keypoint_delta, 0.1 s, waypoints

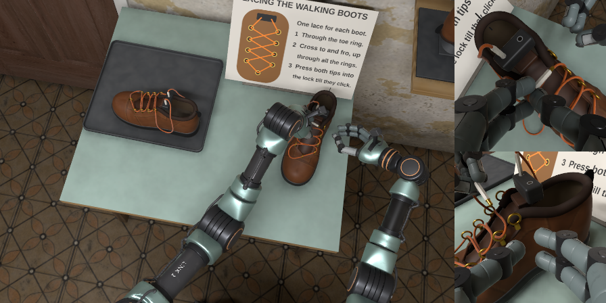R 338 1260 546, -66 42 62, 73 15 67, 8, tips 0 -13 145, 12 12 147, -12 12 146. L 237 1217 565, 41 83 38, 31 26 -91, 0, tips 0 7 146, 12 -4 148, -12 -3 147. Base. Camera 2144, 1 93 36, 100 -1 0

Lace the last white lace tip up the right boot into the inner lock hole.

R500500501497500496504502502t500500500i500500500m500500500 L515511501485503510484502509t500493497i500507497m500505498 B500500500
